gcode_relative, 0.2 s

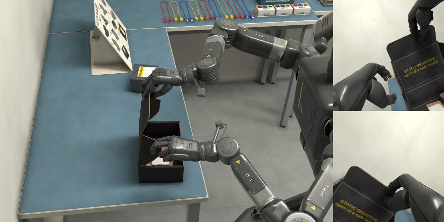R 635 -27 270, 62 -1 -79, 79 -1 62, 0, tips 15 41 123, 25 52 126, 6 53 125, -10 43 56, -22 42 51. L 590 145 171, 63 -28 -72, -76 -3 -65, 44, tips 15 -18 124, 24 -77 125, 6 -77 125, -10 -40 66, -21 -39 60. Base. Camera 630 1132 1175, -4 -77 -64, -100 4 1

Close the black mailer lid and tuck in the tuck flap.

T1 G91 G1 X-7.0 Y0.3 Z-5.8 A-0.4 B-7.9 C0.2 S0.0
T2 G91 G1 X11.0 Y11.4 Z31.6 A3.7 B6.8 C-0.3 S45.8
